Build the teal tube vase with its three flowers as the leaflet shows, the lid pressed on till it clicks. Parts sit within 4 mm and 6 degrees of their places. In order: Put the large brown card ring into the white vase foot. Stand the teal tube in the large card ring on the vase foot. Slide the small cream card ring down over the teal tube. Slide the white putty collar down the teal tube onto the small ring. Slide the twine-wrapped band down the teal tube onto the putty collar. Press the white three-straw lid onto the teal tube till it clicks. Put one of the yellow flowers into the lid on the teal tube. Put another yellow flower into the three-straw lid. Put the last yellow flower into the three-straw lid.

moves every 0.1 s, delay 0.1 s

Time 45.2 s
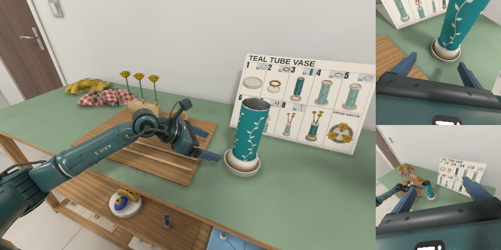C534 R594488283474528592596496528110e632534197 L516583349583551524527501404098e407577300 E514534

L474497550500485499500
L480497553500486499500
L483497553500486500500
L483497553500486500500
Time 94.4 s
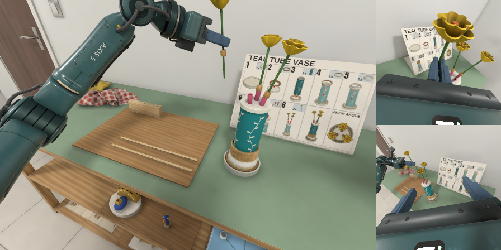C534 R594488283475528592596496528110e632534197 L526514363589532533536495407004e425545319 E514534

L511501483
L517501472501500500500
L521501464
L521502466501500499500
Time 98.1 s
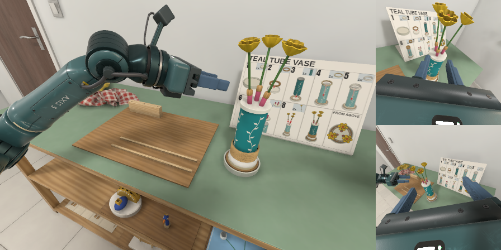C534 R594488283474528592596496528110e632534197 L515529333589530534536497407047e402553307 E514534

L471493488
L482495492
L491497496
L497499499
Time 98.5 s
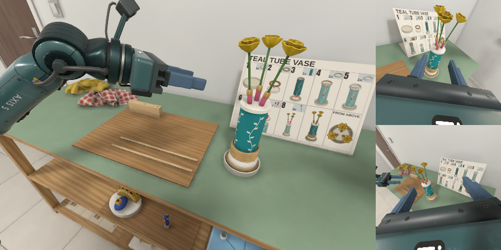C534 R594488283474528592596496528110e632534197 L505527329589531533536497407050e394551301 E514534

hold
hold
L500500500500500499500
hold
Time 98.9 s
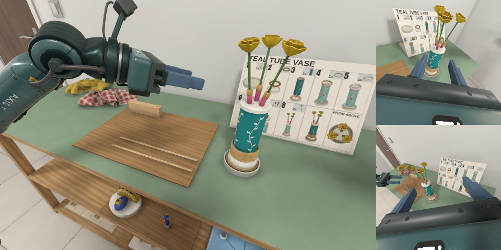C534 R594488283475528592596496528110e632534197 L505527330589530533536497407050e394551301 E514534

hold
hold
hold
hold
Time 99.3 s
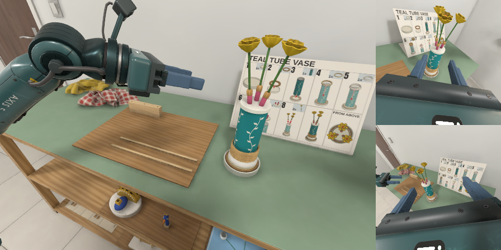C534 R594488283475528592596496528110e632534197 L505527330589530533536497407050e394551301 E514534

hold
hold
hold
hold
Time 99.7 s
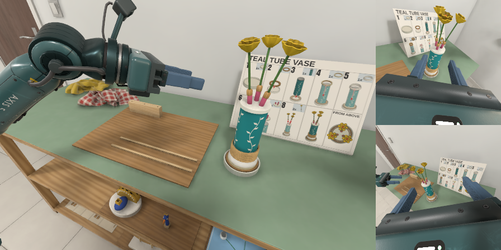C534 R594488283475528592596496528110e632534197 L505527330589530533536497407050e394551301 E514534

done
